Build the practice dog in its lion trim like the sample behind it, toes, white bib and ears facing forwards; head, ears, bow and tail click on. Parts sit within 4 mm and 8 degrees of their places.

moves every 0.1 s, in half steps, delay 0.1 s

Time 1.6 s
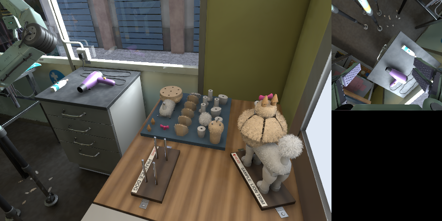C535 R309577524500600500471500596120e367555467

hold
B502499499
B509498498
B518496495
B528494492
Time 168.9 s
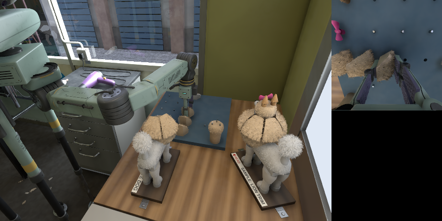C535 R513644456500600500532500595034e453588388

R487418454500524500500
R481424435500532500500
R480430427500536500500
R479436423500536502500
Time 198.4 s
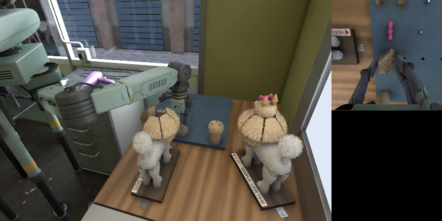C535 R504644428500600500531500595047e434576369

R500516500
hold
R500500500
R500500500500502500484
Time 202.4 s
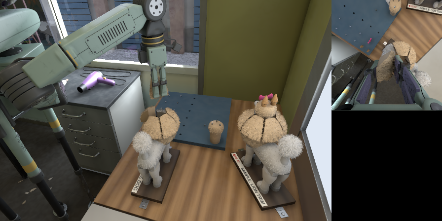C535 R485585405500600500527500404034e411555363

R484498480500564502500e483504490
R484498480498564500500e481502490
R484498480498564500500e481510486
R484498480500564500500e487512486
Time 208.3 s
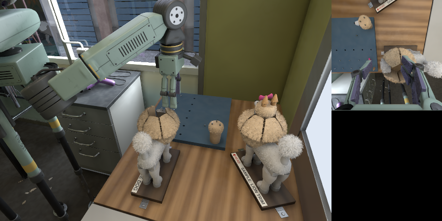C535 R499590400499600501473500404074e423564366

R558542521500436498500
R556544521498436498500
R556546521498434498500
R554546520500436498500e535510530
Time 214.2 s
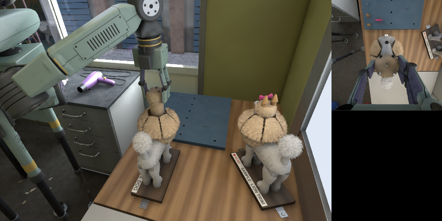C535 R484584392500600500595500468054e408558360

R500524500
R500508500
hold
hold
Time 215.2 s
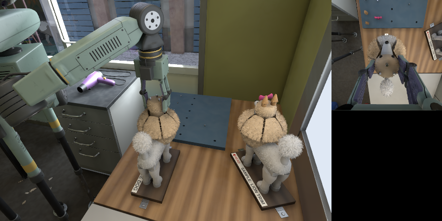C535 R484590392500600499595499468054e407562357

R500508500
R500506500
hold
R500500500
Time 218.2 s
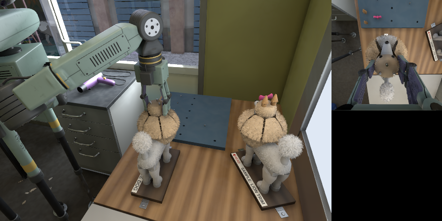C535 R484594392501600499595499468054e406564356

R500510498
R500506498500500502512
R500504498
hold
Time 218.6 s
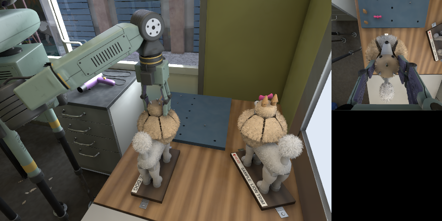C535 R484594392500600499595500468056e407564356

hold
hold
hold
R500480500
R500456500
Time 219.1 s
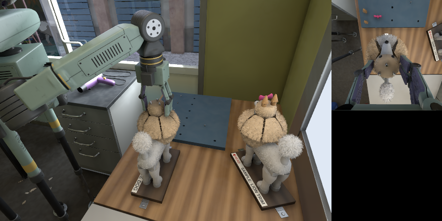C535 R484594392500600499595500468066e407564356

R500432504500504500500
R497422512500510500466
R491440525500526500500e508472519
R485470543500542500500e509488511
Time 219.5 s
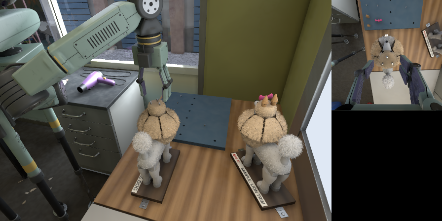C535 R483580394500600500593500462064e408558360

R480502552500556500500e506502503
R477518560500562500500e502502500
R479526560500562500500e500500500
R481526556502560500500e502502500
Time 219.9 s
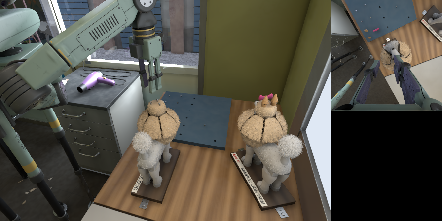C535 R479580405500600499569499428032e409556362

R485526543502546500500e504508498
R488530531502534500500e507514495
R489540529500532500500e503514492
R488554533500536500500
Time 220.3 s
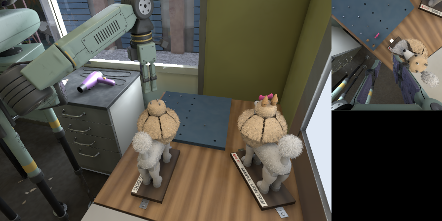C535 R476587414500600500542500409032e410557362

R486572539500540500500
R483588540502544500500
R486596539502544498500e514538485
R486602539502542498500e524548487
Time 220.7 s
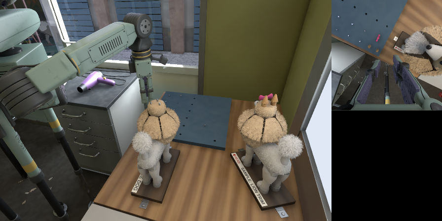C535 R473603423500600499512499401032e410559361

R488602537502538500500e519532494
R488600533500536500500e523540495
R486598533500536500500e531556493
R488592531502534500500e529546497
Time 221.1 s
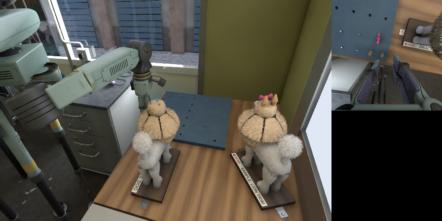C535 R470626431500600499484499401032e415568359

R494570521502522500500
R495548511500512498500
R498526504
hold
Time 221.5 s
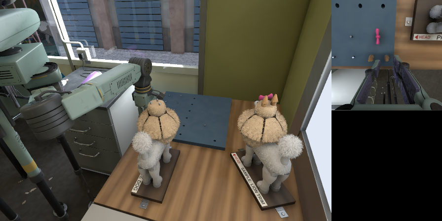C535 R468640435500600500469500405032e420575358

R500500500
hold
R500502500
R500518500500500502500
R500536500
R500542500
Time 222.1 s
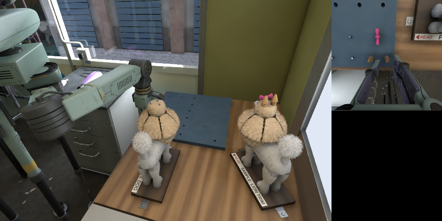C535 R468642435500600500469500405032e420576358

R500538502
R500524502
hold
hold
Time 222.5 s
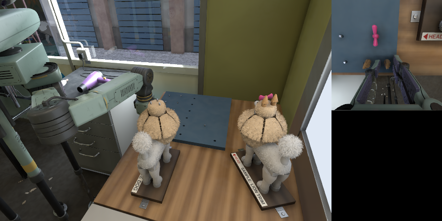C535 R468649435499600500469500405032e421579358

R500500498500500500479
hold
R500500500
hold
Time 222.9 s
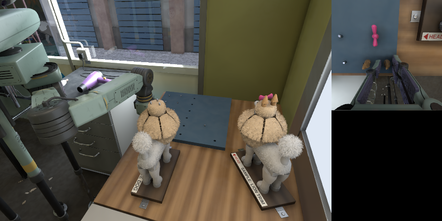C535 R468649435499600500469500405026e421579358

hold
hold
hold
R500500500500500500496
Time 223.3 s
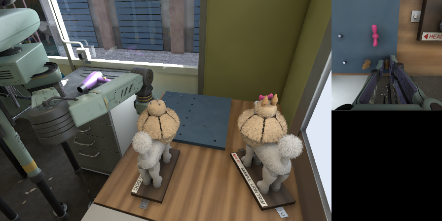C535 R468649435499600500469500405014e421579358

hold
hold
hold
hold
R500478498
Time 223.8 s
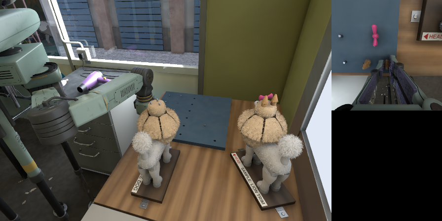C535 R468649435499600500469500405014e421579358

R500454496
R503428488
R506410479
R510402469e470468495
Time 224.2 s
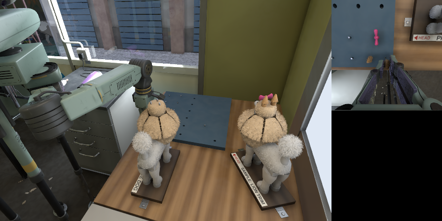C535 R469637433500600500469500405014e419575358

R511402461500500500500e470474495
R511400455
R511400455
R513398453
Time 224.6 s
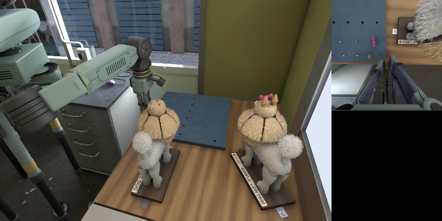C535 R471616424500600500469500405014e412568357

R513402455
R511414455
R511430459
R510446467
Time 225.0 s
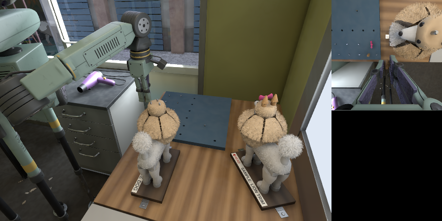C535 R473596415500600500469500405014e408561358

R507460471
R513458457
R517452440500502500500
R519458426
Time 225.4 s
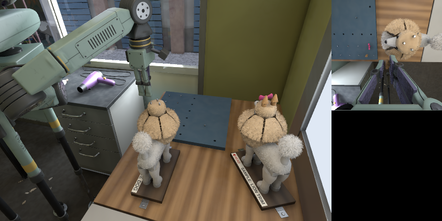C535 R476586406500600500469500405014e406558359

R519470426
R517488442
R510506469
R504510486
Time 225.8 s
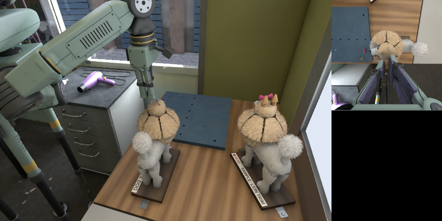C535 R479581392500600501468501405014e405558359

hold
R500500500500500498500
hold
hold
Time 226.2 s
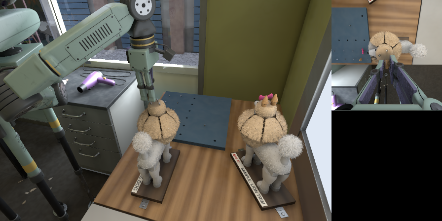C535 R480582391501600500468500405014e404559358

R502504500
R502508502
R502510502
R500510500
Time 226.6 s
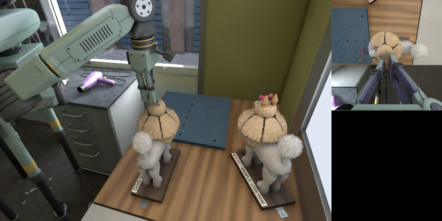C535 R480583392501600500468501405014e404559358

R500510500
R500508500
hold
R500502500
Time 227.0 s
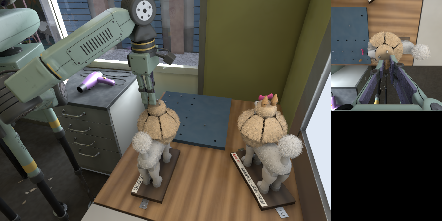C535 R480585392501600500468501405014e404560357

hold
hold
hold
R500500500500500500490
hold
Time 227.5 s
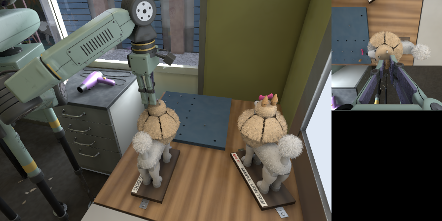C535 R480585392501600500468501405014e404560357

hold
hold
R500502500
R500506500
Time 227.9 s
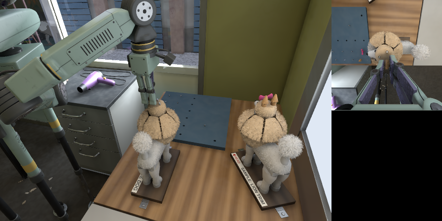C535 R480585392501600500468501405013e404560357

R500512500
R500516500
R500522500
R502522500
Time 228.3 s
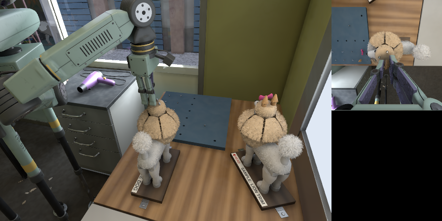C535 R480586392501600500468501405013e404561357

R502522498
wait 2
R502526498
R502530498
hold
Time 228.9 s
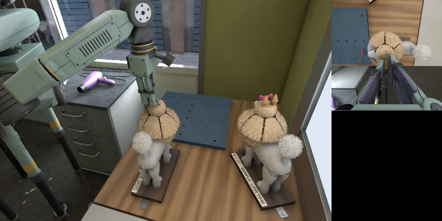C535 R480586392502600501468501405013e404561357

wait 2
R502528498502500502500
hold
R502526498504500502500
hold
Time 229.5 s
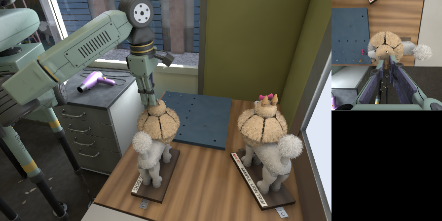C535 R479586392503600502468502405013e403561356

hold
hold
hold
hold
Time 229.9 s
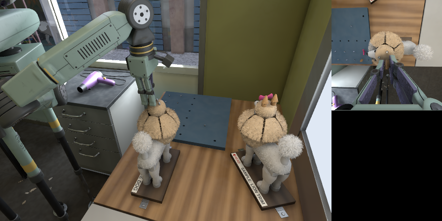C535 R479586392503600503468504405013e403562356

R502518498
R502512498
R502506498
R502502500498500502510
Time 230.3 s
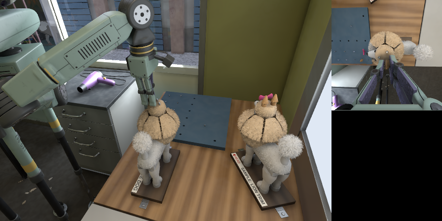C535 R480586392502600504468504405013e403562356

R500500500498500502509
hold
hold
hold
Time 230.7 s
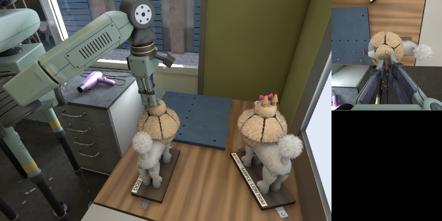C535 R480586392502600503468504405013e403562356

hold
hold
hold
hold
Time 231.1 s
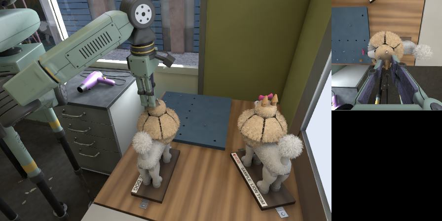C535 R480586392501600503468503405022e403561356

hold
R502480500
R500460502
R499446512e516484516
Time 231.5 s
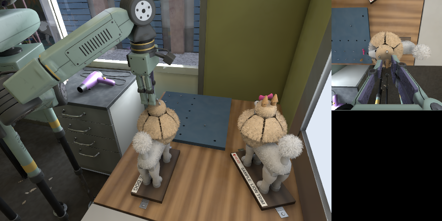C535 R480583392501600503468503405022e404560357

R497446524500500500510
R496470532
R494496536
R493520547498500500500e512506501
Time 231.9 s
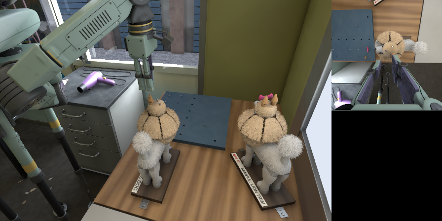C535 R479574397501600503468503405031e407556361

R491538557
R493562564
R491580563500500502500
R491586561
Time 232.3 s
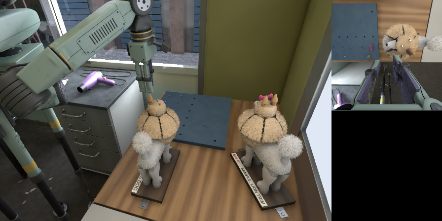C535 R477584409501600501468502405032e409558360

R491588561
R491588559
R491586559500500500500
R491588561e540540505
